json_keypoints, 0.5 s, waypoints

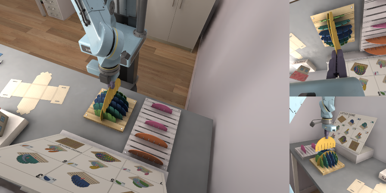R 469 256 984, 0 -1 -100, 0 100 -1, 1. Camera 779 448 1447, -56 -10 -82, -33 94 11
{"arm": {"points": [469.0, 257.0, 1104.0, 469.1, 245.5, 984.1, 469.1, 266.2, 983.9]}}

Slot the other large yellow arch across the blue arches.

{"arm": {"points": [469.1, 257.2, 1065.0, 469.1, 245.6, 945.1, 469.2, 265.6, 944.9]}}
